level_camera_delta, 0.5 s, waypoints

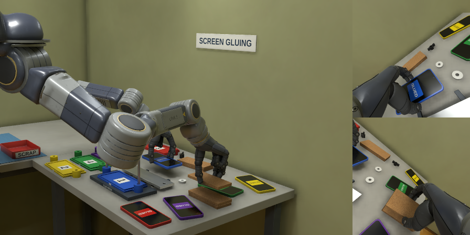R 103 429 1217, 1 100 0, 76 -1 65, 52, tips 15 14 124, 24 80 125, 7 80 125, -10 43 56, -22 42 51. L -44 446 1459, 2 100 0, -76 2 -65, 66, tips 14 -6 125, 24 -86 125, 7 -86 125, -10 -42 56, -22 -41 51. Base. Camera 500, 0 20 98, 100 -2 0

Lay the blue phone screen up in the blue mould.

R480463531500502500486t501512499i499495500m500494499r500500500l501500500 L440484410498503498485t501488500i499507500m500505499r500500500l500500500 B500500500
